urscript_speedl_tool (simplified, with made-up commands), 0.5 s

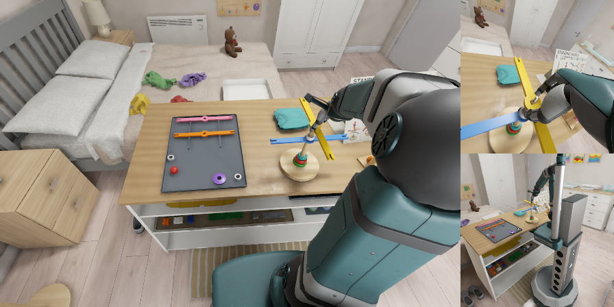R 304 490 545, -21 96 19, 64 -2 77, 22, tips 16 20 124, 15 70 125, 7 44 68. Base. Head -5 50. Camera 1520, 0 77 64, 100 0 0

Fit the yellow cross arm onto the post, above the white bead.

speedl(in_tool([-0.022, -0.001, 0.077, 0.00, 0.00, 0.00]), a=5)
rq_move(236)
set_thumb([0.000, 0.000, 0.000])
set_index([0.000, 0.000, 0.000])
set_middle([0.000, 0.000, 0.000])
set_base([0.000, 0.000, 0.000])
set_head([0.00, 0.00])
